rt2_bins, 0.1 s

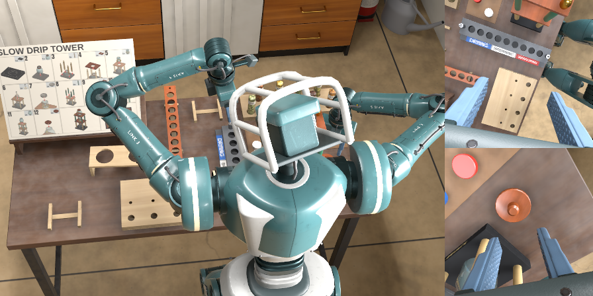R 373 -255 97, -14 6 -99, -45 -89 1, 44. L 319 97 419, 2 -15 -99, -99 -11 0, 72. Base. Camera -739 278 1708, 58 -9 -81, -12 -99 3

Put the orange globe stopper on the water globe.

0 128 129 127 128 128 128 153 128 135 128 128 128 128 88 128 128 128
